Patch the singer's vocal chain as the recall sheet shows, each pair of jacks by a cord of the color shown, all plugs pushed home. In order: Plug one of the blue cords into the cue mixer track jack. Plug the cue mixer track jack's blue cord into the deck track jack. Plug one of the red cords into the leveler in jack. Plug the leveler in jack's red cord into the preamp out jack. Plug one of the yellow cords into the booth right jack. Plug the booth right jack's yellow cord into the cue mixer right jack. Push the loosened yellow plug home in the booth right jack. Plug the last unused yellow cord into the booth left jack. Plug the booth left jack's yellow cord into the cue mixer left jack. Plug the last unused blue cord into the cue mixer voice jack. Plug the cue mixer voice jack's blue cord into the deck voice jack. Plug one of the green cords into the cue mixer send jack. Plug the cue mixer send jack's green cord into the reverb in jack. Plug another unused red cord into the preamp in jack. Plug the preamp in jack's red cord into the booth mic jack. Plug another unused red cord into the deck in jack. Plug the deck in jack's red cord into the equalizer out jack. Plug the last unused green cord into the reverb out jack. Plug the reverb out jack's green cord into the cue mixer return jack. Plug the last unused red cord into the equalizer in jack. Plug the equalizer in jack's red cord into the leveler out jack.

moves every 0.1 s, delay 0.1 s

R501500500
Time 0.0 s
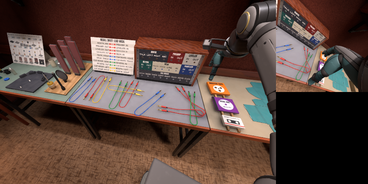C546 R570559332500600500546500589081t513490603i518589604m503590605e548545237 E527546

Rm500499500
Ri498500500m500484499
Ri496500500m500463488
Ri496500500m501453468
Ri497500500m502465463
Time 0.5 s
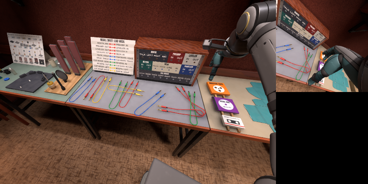C546 R570559332500600500546500589073t513490603i515589604m503561599e548545237 E527546

Rm501485474
hold
Rm500499494
hold
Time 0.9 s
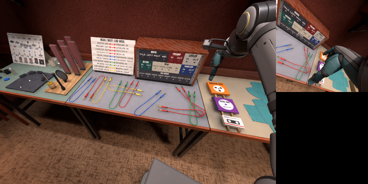C546 R570559332500600500546500589061t513490603i513589604m505537566e548545237 E527546

R501497500
R501490500e500491500
R501481500m500500499e500482501
R501472500e500474501
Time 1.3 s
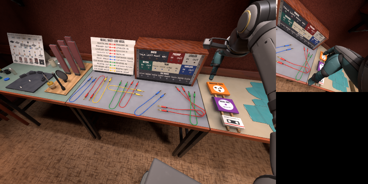C546 R570559331500600500546500589061t513489603i513589604m505536563e548546237 E527546

R501467500e500472503
R501468501e500472502
R501470501e500472501
R501477501e500472498
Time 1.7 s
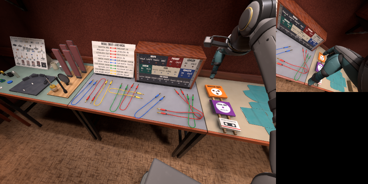C546 R570557332500600500546500589061t513489603i513589604m505536562e548547238 E527546

R501485500e500478496
hold
hold
hold
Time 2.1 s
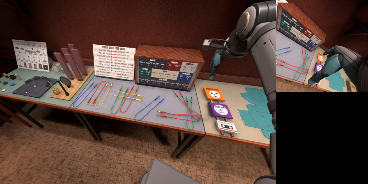C546 R570560332500600500546500589061t513489603i513589604m505536562e548546237 E527546

hold
B501502501
B503509505
B506520512
B509533520
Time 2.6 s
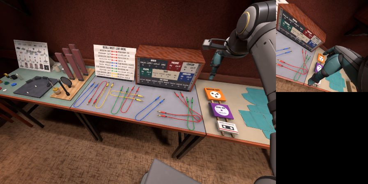C546 R569559332500600500546500589061t513489603i513589604m505536562e548546237 E527546

B512545527
B514555532
B516562536
B517566539
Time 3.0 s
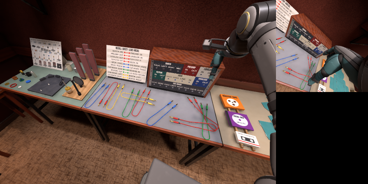C546 R569559332500600500546500589061t513489603i513589604m505536562e550546235 E527546

B517568541
B517567540
B516564538
B515558535
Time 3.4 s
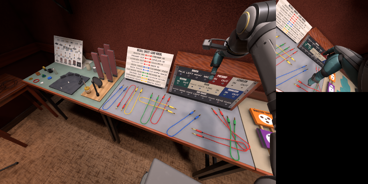C546 R570559331500600500546500589061t513489603i513589604m505536562e551545234 E527546

B513550530
B511540524
B508528516
B504515509
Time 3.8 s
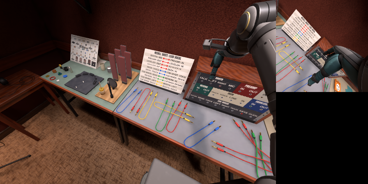C546 R570559331500600500546500589061t513489603i513589604m505536562e550545235 E527546

hold
hold
hold
hold
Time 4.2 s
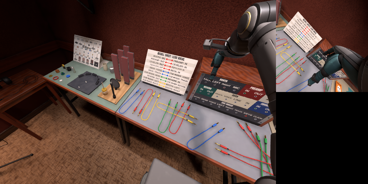C546 R570559331500600500546500589061t513489603i513589604m505536562e548546237 E527546

hold
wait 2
E490501
E465503
E433507
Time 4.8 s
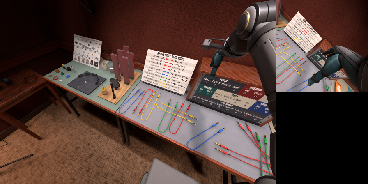C546 R568559333500600500545500589061t513489603i513589604m505536562e548545238 E526546

E408509
E403510
E420508
hold
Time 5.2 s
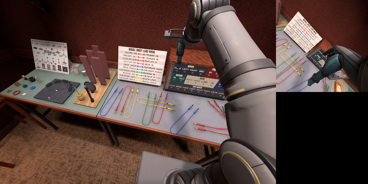C548 R534558349500600500517500598061t513489603i513589604m505536562e542545252 E510548

hold
hold
hold
hold
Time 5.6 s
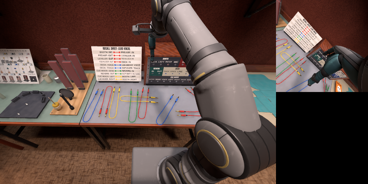C549 R512558353500600500501500600061t513489603i513589604m505536562e537544259 E500549

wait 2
Rt500505501i500496501
Rt500509500i500491499
Rt500511496i500488494
Rt500513489i500486487
Rt500512487i500489488
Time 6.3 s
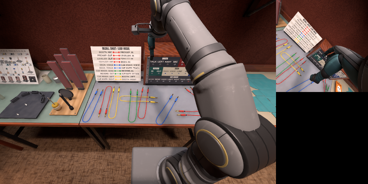C549 R512558353500600500500500600043t513500602i513576601m505536562e536544259 E500549

Rt500511491i500490493
Rt501510495i501490498
Rt501510498i501495500
Rt501504499i501495500
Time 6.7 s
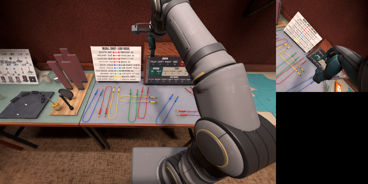C549 R512558353500600500500500600022t514515591i514562592m505536562e536544259 E500549

Rt500501500i500496500
hold
Rt500501500
hold
Rt500503499i501496499m500500499
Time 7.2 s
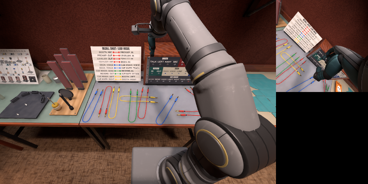C549 R512558353500600500500500600017t514518591i514558592m505536562e536544259 E500549

Rt500501500i500500499m501500500
Rt500502499i500498499
Rt500501500i499502500m500500501
Ri500501501
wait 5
R502500501
hold
hold
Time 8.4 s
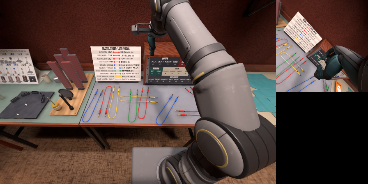C549 R512558353500600500500500600014t514521590i514557592m505536563e536544259 E500549

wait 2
R501500501
R501505505499503501500
R501514511497507503500
R501528520495514506500
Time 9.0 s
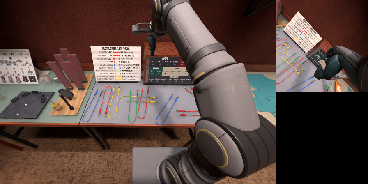C549 R512558353500600500501500600014t514521590i514557592m505536563e536544259 E500549

R502543529493521508500
R504558536492528510500
R507572541492535511500
R511586542492541511500e482511538
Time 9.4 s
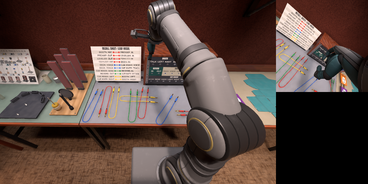C549 R512570361492599494520508598014t514521590i514557592m505536563e534545266 E500549

R516598541493547509500e477515541
R522607536495552507500e473520543
R530612530498555504500e472525544
R540614522502557500500e470529543
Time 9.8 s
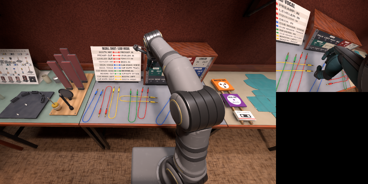C549 R516600374477597493563520575014t514521590i514557592m505536563e528549279 E500549

R548611512506557497500e469534541
R556605503510556493500
R562594495514554490500
R565580489517550488500
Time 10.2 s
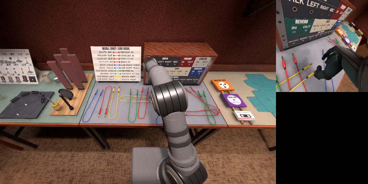C549 R530636380479597511596518524014t514521590i514557592m505536563e518560292 E500549

R566566485520545486500
R564551482521539485500e475540519
R559538482521533485500
R552526483520527487500
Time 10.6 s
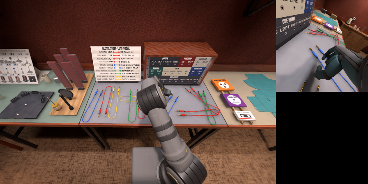C549 R552660377506593535596504473014t514521590i514557592m505536563e509573301 E500549

R544517485518521489500
R534510488515515491500e488523505
R524506491511510493500e492516503
R514503495507506495500
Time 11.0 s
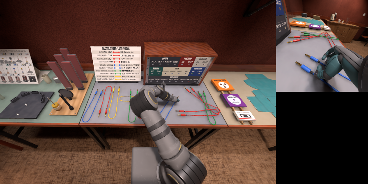C549 R568667372529582549586500449014t514521590i514557592m505536563e503584304 E500549

hold
hold
hold
hold
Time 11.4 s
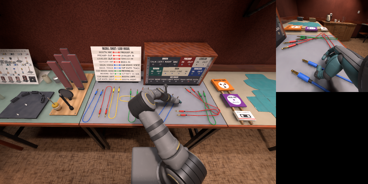C549 R571668371535578552583500445014t514521590i514557592m505536563e502586305 E500549

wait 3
R503501502t500503501i500499500
R505504504t501505499i501494498m500500499
R509509508500501501500t500501500i500498500m500501500e503514508
R510512511500502501500t500503499i500496499m500500499e503521510
R511515511t501510496i502490496m500500498e502525510
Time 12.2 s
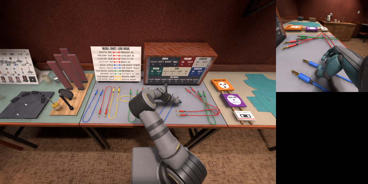C549 R572669372535578552583500445009t515524590i515554591m505536562e503588306 E500549

R509516510500502500500t500499500i500499500m500500501
R506516507t500498501i499503501m500500501
R504513504
R502509502i499503501
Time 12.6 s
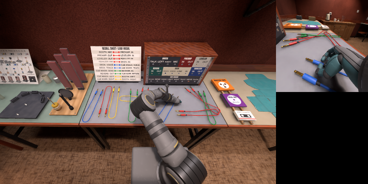C549 R575674376536578551582500443005t515526589i515551590m505536562e504595309 E500549

R501506500
hold
hold
Rt499499501
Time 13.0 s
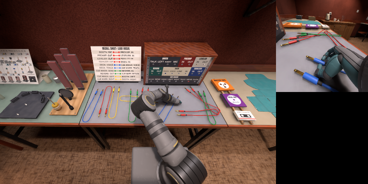C549 R576676376536578551582500443007t515525590i515553591m505536562e504597310 E500549

Ri500502501m500501501
Ri500502502
Rt499499502
Ri499502502
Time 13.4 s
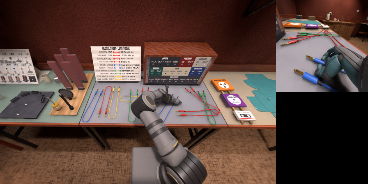C549 R576676376536578551582500443008t515525590i515553591m505537562e504597310 E500549

R501504501t498498502m500500501
Rt499504501i500496501
R501503501t499504500
R501503501i500495500
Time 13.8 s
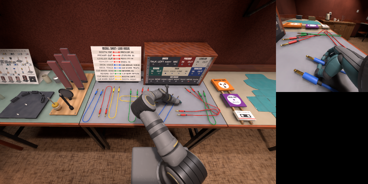C549 R576676376536578551582500442006t516526591i515552592m505537562e504597310 E500549

Rt499498500i500495500
Ri500499500
Rt500503498i501496498m500500499
Rt500509496i501492496m500500497
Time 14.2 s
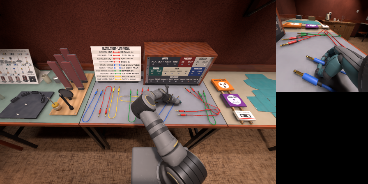C549 R576676376536578551582500442004t515526590i515549591m505537562e504597310 E500549

Rt501511495i502490495
Rt500510496m500500497
Rt500510496
Rm500500497
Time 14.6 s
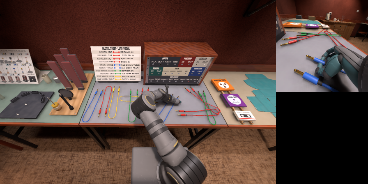C549 R576676376536578551582500442002t516528589i517547591m505537559e504597310 E500549

Ri500491495
hold
Rt500510496m500500498
R500501500
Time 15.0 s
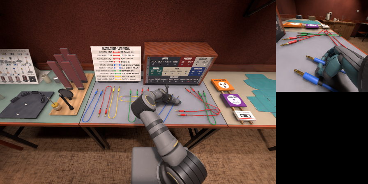C549 R576676376536578551582500443002t515528589i516547590m505537557e504597310 E500549

R500498500
R500494499m500500498
R502486501
R506478503500497501500t500507497i501493497m500500498
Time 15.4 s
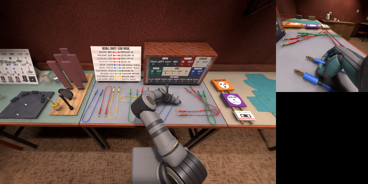C549 R576675376536578551582500443002t515528590i516547591m505537555e504596309 E500549

R513476510499491501500t500504499i501496499m500501498
R520477515498485502500
R523482519497481502500i501495498
R524486520496479502500
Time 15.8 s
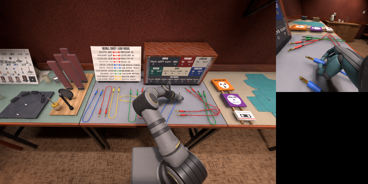C549 R580668379530579553587500451003t515528590i516548592m505538552e506591309 E500549

R523489520496478501500
R523491520496477501500
R523493521496477501500
R524494522496478501500
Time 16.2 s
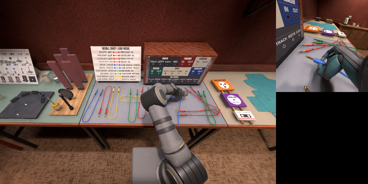C549 R586664386515582555597500474003t515528590i516548592m505538552e514586311 E500549

R525495527496480501500t501506497i501494496
R526497531497484501500i501495497
R519501531498490501500i501494496
R511504527t501508497i501493496
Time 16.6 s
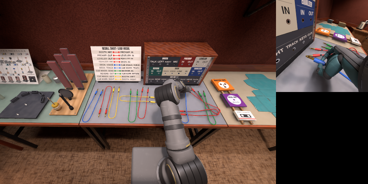C549 R594663395502585553600500495003t515528590i515548591m505538552e527583314 E500549

R504504520500498500500t501509496i502492495
R501502513t501507497i502493496
R501501508t501504498i501496498
R500500504
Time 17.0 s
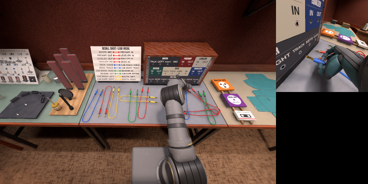C549 R596664401501585553600500498003t515528590i517548591m505538552e534587316 E500549

R500500503
Rt500505498
hold
hold
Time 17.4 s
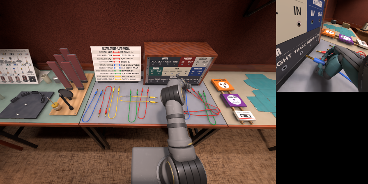C549 R596664402501585553600500498003t515528590i516548591m505538552e535588316 E500549

hold
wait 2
R500499499
hold
hold
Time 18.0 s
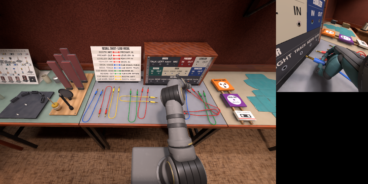C549 R596664402501585553600500498003t515528590i516548591m505538552e535588316 E500549

R500500500
hold
hold
hold
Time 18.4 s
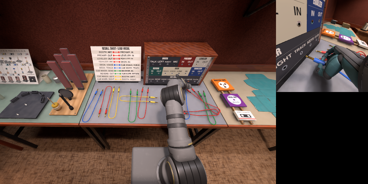C549 R595664402501585553600500498003t515528590i516548591m505538552e534588316 E500549

R500500500500501500500
R501500501
R501500501500502500500
R502500503500502500500
R501500508501502500500
R501500513
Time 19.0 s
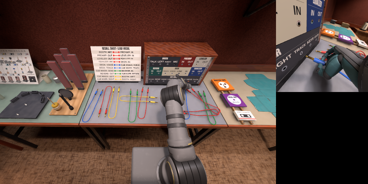C549 R596665402502585553600500496003t515528590i516548591m505538552e534588317 E500549

R501500514
R501500512
R501499509
R500499507
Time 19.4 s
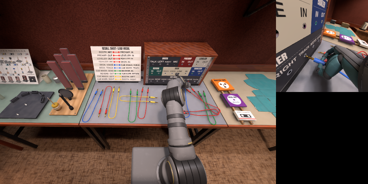C549 R596665406502585553600500495003t515528590i516548591m505538552e537592318 E500549

hold
hold
hold
hold
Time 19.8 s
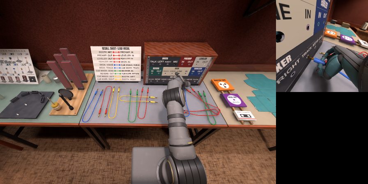C549 R596665408502585553600500495003t515528590i516548591m505538552e537593318 E500549

Rt502508497i501493496m500500501
R500500501t502510496i502491495
hold
R501500502i500490495
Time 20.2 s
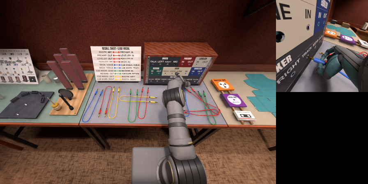C549 R596665408502585553600500495002t516529590i518548591m505538553e538593318 E500549

R500499505t501512494i499488492
R500499508t501514493i500486491m500500499
R501499512t501510495i502490494
R500499515
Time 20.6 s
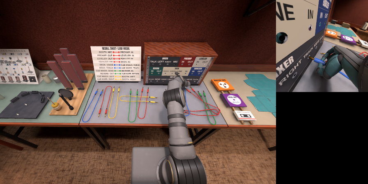C549 R596665410502585553600500495002t515529590i516548591m505538553e538595319 E500549

R500500519t503512494i502488492
R500500519t503515493i502486491
R499499520t504517491i502485490
R499499519t505519490i504484490
